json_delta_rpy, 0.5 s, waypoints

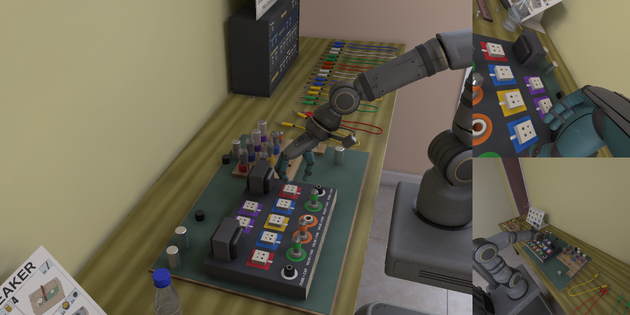R 401 136 136, -1 0 -100, 88 47 0, 30, tips 13 18 105, 18 60 105, 4 60 105. Base. Camera 194 988 781, 32 -77 -55, -94 -35 -5

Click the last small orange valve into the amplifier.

{"arm": {"position": {"x": 86.8, "y": -210.4, "z": 5.0}, "rotation": {"roll": 0.1, "pitch": -0.2, "yaw": 7.2}, "grip": 0.36, "thumb": {"thumb_x": -0.1, "thumb_y": 0.4, "thumb_z": 0.0}, "index": {"index_x": 0.0, "index_y": -0.2, "index_z": 0.1}, "middle": {"middle_x": 0.0, "middle_y": 0.1, "middle_z": 0.0}}, "base": {"forward": -0.1, "left": -0.1, "turn_left": 0.0}}
